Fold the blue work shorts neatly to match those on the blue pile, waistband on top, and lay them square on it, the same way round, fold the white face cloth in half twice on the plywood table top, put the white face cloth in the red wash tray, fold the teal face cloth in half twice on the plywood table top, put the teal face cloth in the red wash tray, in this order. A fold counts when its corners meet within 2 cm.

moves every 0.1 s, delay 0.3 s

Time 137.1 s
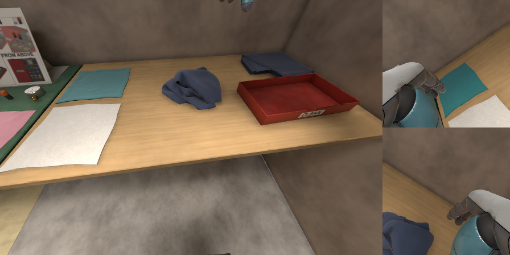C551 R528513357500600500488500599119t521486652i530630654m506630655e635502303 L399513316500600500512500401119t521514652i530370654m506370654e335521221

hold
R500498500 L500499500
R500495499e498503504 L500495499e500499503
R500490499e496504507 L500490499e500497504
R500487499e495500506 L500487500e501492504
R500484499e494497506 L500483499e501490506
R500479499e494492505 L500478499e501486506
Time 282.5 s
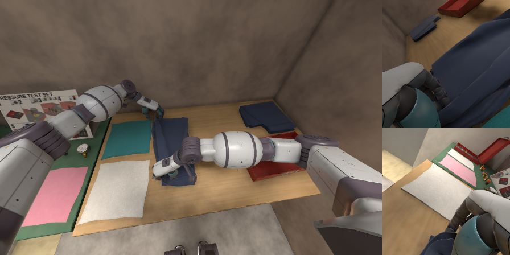C551 R471668308491600499401491492024t521527653i522589655m509554592e614609310 L441666408500600500400500493045t521475653i530410655m506410655e386588305

R501475497500503499500e501491506 L497479499500497499500
R501473498501504499500e501493504 L495475499500497499500
R501475499500506500500e503496501 L495474498500497498500
R505478500500509500500 L495476494500496497500
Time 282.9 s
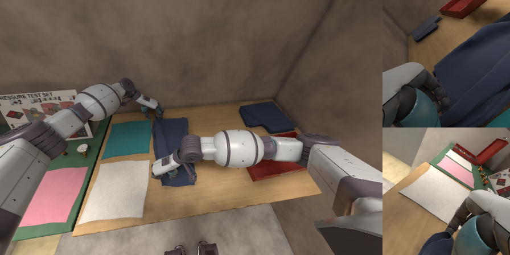C551 R471663307491600499401491493024t521527653i522589655m509554592e614607311 L441662408500600500400500491045t521475653i530410655m506410655e384587305

R510480500500510500500 L495476490501496496500
R514480500500510500500 L495475486501496496500
R518481500500510500500 L495476481500496496500e475493479
R522483502501511500500 L496477476500496495500e473492475
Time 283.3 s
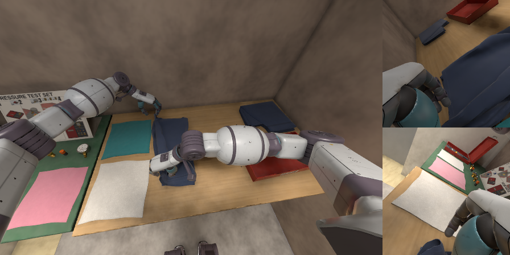C551 R472653307492600500400492503024t521527653i522589655m509554592e616605312 L439652407502600500401502486045t521475653i530410654m506410655e378583302

R526485502501511500500 L496477473501496495500
R530487503500511500500 L496478468501496496500
R533489503500510500500 L496479465500496496500
R533492503500509499500 L497481466500497495500
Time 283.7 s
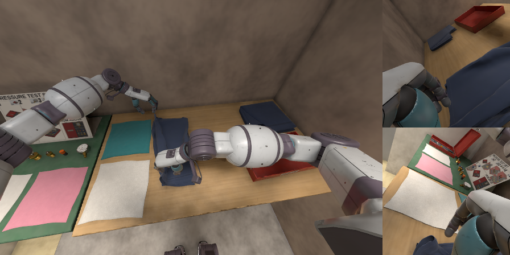C551 R479644307491600502402491518024t521527653i522589655m509554592e623603308 L437641399508600502402508480045t521475653i530410654m506410655e368580292

R531495503500509499500 L497485468500497496500e477493470
R524498504500507500500 L498488474500498497500e482492476
R514500503 L498491481500499497500
L499496490
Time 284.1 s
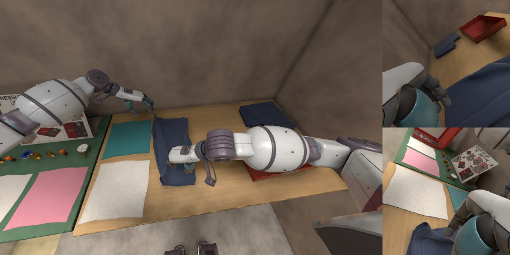C551 R493640309492600503406491532024t521527653i522589655m509554592e636598299 L436633385513599504404514475045t521475653i530410654m506410655e356578279

R501501501
L500501501
hold
hold
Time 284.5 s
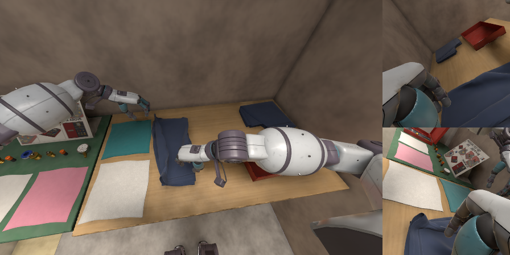C551 R500639310492600504408491538024t521527653i522589655m509554592e643595294 L435629377517598505406518472045t521475653i530410654m506410655e350575270

hold
R502500500 L505501495500500501500t500503500i500497500m500496500
R506500501 L511503489499501502500t500507500i500493500m500493500
R511500502500499501500 L517506482499502502500t500510500i500490500m500490500
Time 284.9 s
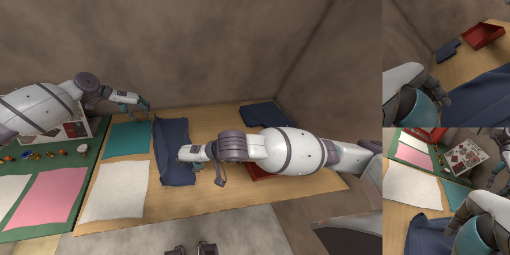C551 R500639310492600504408491538024t521527653i522589655m509554592e643595294 L435629377517598505406518472045t521475653i530410654m506410655e350576270

R514500502500498501500 L522508477500503503500t500511500i500489500m500490500
R519500503500497501500 L525511473500504504500t500511500i500489500m500489500
R522499504500497502500 L526514472499505504500t500511500i500489500m500489500e500500499
R524500505500497502500 L525518472498504503500t500511500i500489500m500489500e501501501
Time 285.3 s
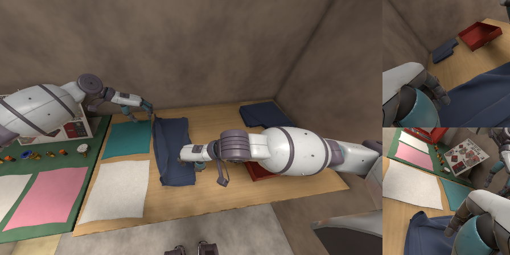C551 R502639310492600504408491537024t521527653i522589655m509554592e646593292 L440630372515599504405516474057t521481653i530403655m506403655e350576269

R526500506500497502500 L524519474499504503500t500511500i500490500m500489500
R527501507500498502500 L522521475499505504500m500493500
R528499507501498502500 L522521476499505504500
R531500508500497502500 L522525475499503504500i500499500
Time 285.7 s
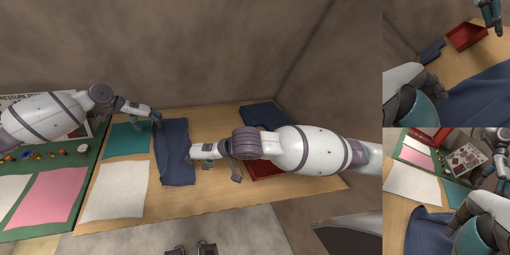C551 R511639312489599504406489533024t521527653i522589655m509554592e654584285 L450636361510599502403510479085t521494653i530389655m506389655e350576269

R535500510500496502500 L521528475499502503500
R537500512500495502500 L518530479499502503500
R537500513500495502500 L514533483499502503500e506511503
R533501513500496503500 L509534490500502502500e506511503
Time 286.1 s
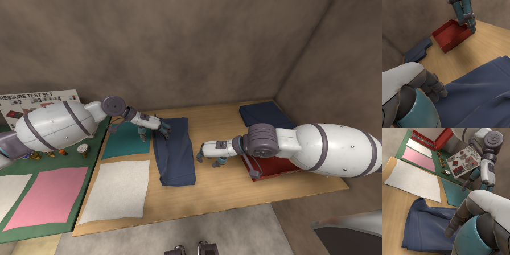C551 R523639315487599504405486529024t521527653i522589655m509554592e664573275 L459646350504600501401504485099t521502653i530382655m506382655e351580270

R528501512500497503500 L503531497
R521501509500497502500 L500526499
R515500507500498502500 L499519500
R508500504500499501500 L500510500
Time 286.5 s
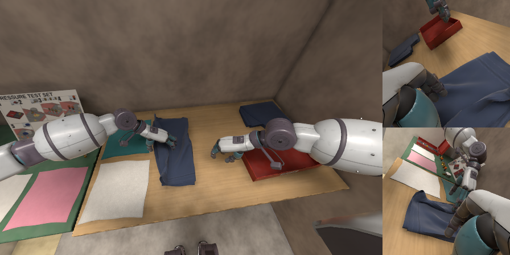C551 R538639320483598504404482523024t521527653i522589655m509554592e670561264 L465659342500600500401500488099t521502653i530382655m506382655e354585271

hold
L500500500
hold
L499500500
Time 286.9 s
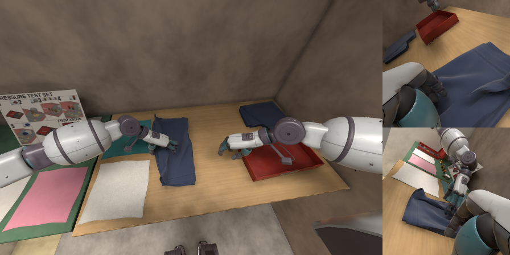C551 R545639323480598504404479520024t521527653i522589655m509554592e672557260 L465667342500600500401500488099t521502653i530382655m506382655e355589271

L497500500
L493501499
L488501499
L484501498
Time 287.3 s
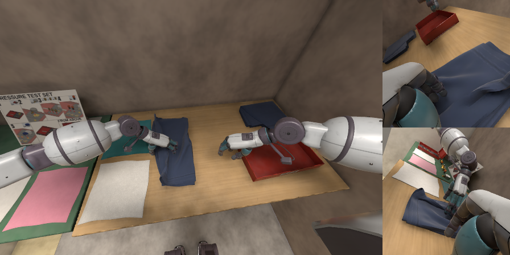C551 R545639323480598504404480520024t521527653i522589655m509554592e672557260 L465667342500600500401500488099t521502653i530382655m506382655e355588270

L482500498
L481500498
L479500498
L479499498
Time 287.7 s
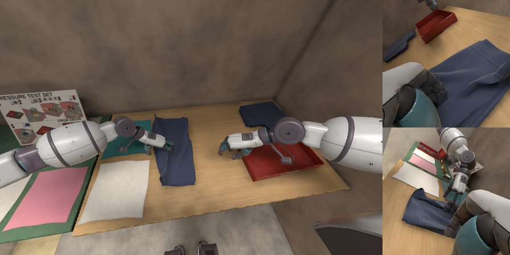C551 R545639323480598504404480520024t521527653i522589655m509554592e672557260 L459668341500600500401500488099t521502653i530382655m506382655e353587268

L480499498e492491491
L480498498
L479498498
L479498498
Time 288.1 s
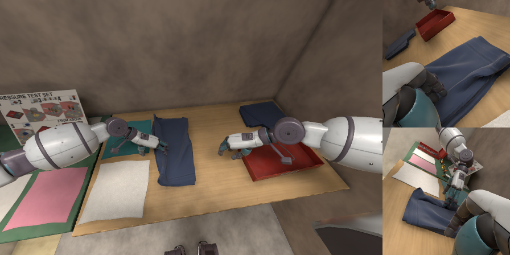C551 R545639323480598504404480520024t521527653i522589655m509554592e672557260 L451667341500600500401500488099t521502653i530382655m506382655e350585263

L480499498
L480499497
L479500497
L479500497
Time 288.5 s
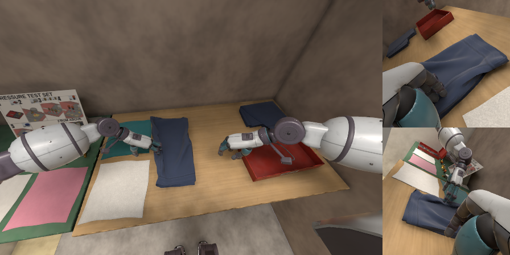C551 R545639323480598504404480520024t521527653i522589655m509554592e672557260 L442667340500600500401500488099t521502653i530382655m506382655e346582258

L479500498
L480500498
L481501498
L484501498e496493494
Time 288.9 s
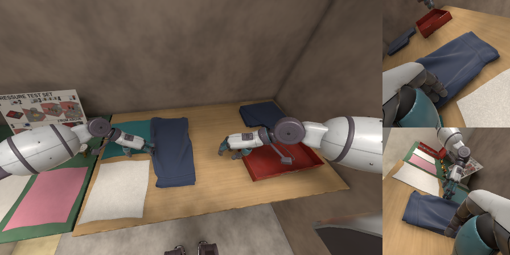C551 R545639323480598504404480520024t521527653i522589655m509554592e672557260 L433667338500600500401500488099t521502653i530382655m506382655e344580253

L488501499
L491501499
R500500500 L495501499
L498500500
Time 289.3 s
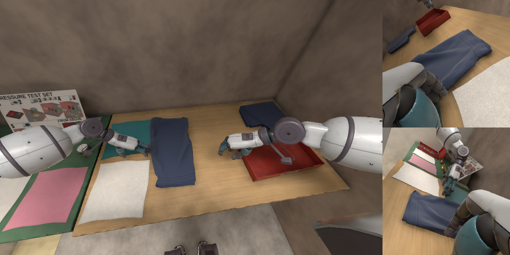C551 R545639323480598504404480520024t521527653i522589655m509554592e672557260 L426667338500600500401500488099t521502653i530382655m506382655e342577249

hold
hold
L498494498
L496487496
L495480493
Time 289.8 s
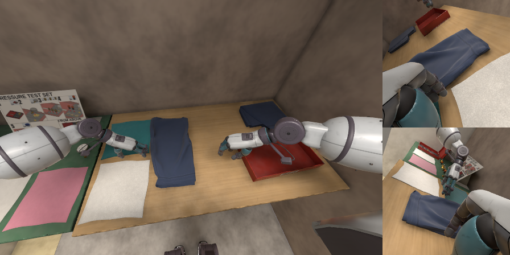C551 R545639323480598504404480520024t521527653i522589655m509554592e672557260 L424667338500600500401500488099t521502653i530382655m506382655e341576248

L496476490
L498471488500499498500
L503469486500498496500
L507470485500497495500
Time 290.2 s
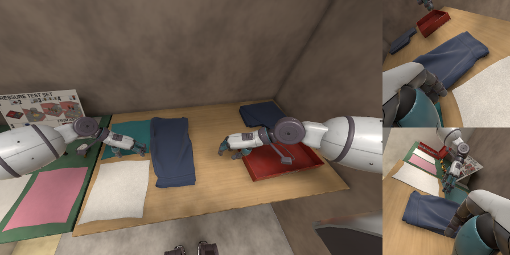C551 R545639323480598504404480520024t521527653i522589655m509554592e672557260 L423662336500600500401500488099t521502653i530382655m506382655e340574246

L511472484501497494500
L514475485501497494500
L516478486501497494500
L514483489500498495500
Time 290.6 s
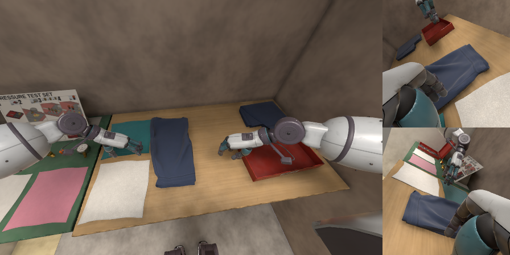C551 R545639323480598504404480520024t521527653i522589655m509554592e672557260 L424650330504600501401504485099t521502653i530382655m506382655e337568238

L511489491500498497500
L506495495500499498500
hold
hold
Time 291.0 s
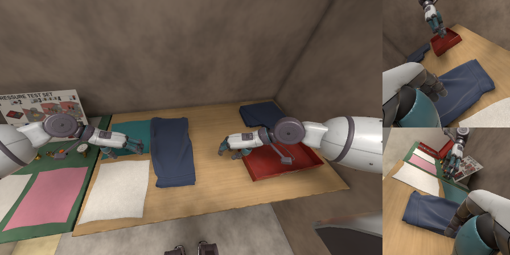C551 R545639323480598504404480520024t521527653i522589655m509554592e672557260 L430640325512599503403512481099t521502653i530382655m506382655e335563232

hold
L507502497t500496500i500503500m500503500e501499504
L515503494500501501500t500493500i500507500m500507500e501500507
L523505490500501502500t500490500i500509500m500510500
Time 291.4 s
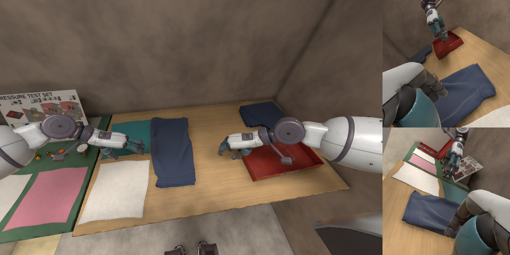C551 R545639323480598504404480520024t521527653i522589655m509554592e672557260 L432638323513599503403514480099t521502653i530382655m506382655e335563231

L529509487499502503500t500490500i500510500m500511500
L532513485499502503500t500489500i500510500m500511500
L533516484500502503500t500489500i500511500m500511500
L530519485500502503500t500490500i500511500m500511500
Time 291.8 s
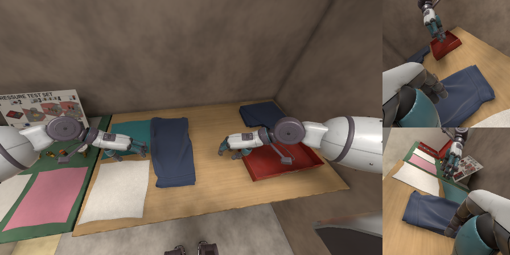C551 R545639323480598504404480520024t521527653i522589655m509554592e672557260 L437640321512599502403512481086t521495653i530389655m506389655e335563233

L527521485499502503500t500491500i500505500m500505500
L525524485499502503500t500498500i500505500m500505500
L522526487500502503500t500498500i500504500
L518527488500502503500i500502500m500501500
